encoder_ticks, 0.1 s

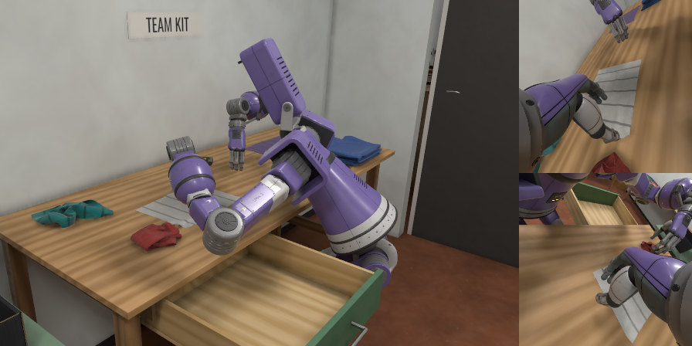R joints 148 68 -94 135 124 -72 -36, 335 -147 912, 3 -14 -99, -20 97 -14, 30, tips 15 24 124, 21 69 125, 4 69 125, -13 70 122. L joints 84 64 -25 126 104 -82 -19, 417 176 911, 2 -6 -100, -29 96 -6, 70, tips 15 -5 125, 21 -90 125, 4 -89 125, -13 -90 122. Torso joints 265. Base. Camera -69 1446 1491, 19 -92 -35, -98 -21 3
3730,2822,979,3581,3453,1229,1637,30,15,24,124,21,69,125,4,69,125,-13,70,122,3006,2779,1759,3479,3233,1115,1836,70,15,-5,125,21,-90,125,4,-89,125,-13,-90,122,265,0,0,2048

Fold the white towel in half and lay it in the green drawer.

3730,2822,979,3581,3453,1229,1637,30,15,24,124,21,69,126,4,69,125,-13,70,122,3007,2776,1757,3474,3234,1111,1834,70,15,-5,125,21,-90,125,4,-89,125,-13,-89,122,265,0,0,2048
